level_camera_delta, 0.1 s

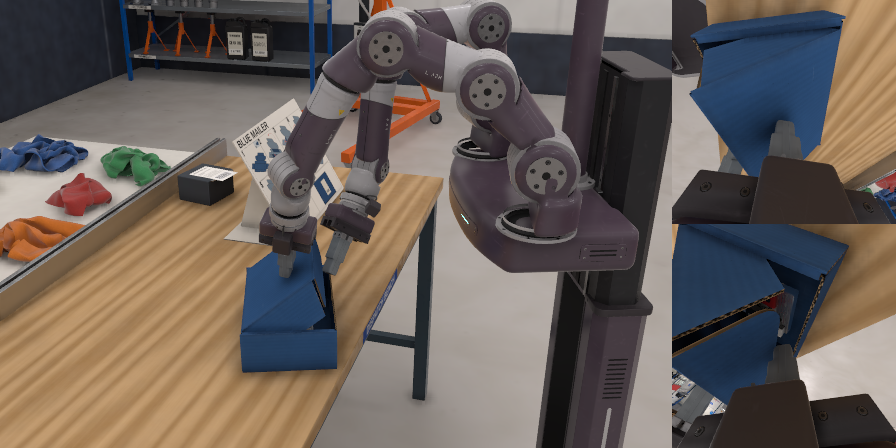R -15 700 1350, -37 78 -50, 75 57 34, 0. L -97 654 1261, -9 95 31, -97 -15 20, 0. Base. Camera 821, 0 41 91, 100 1 0

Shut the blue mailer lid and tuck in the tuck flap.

R501508500500500501501 L508515500500500499501 B500500500
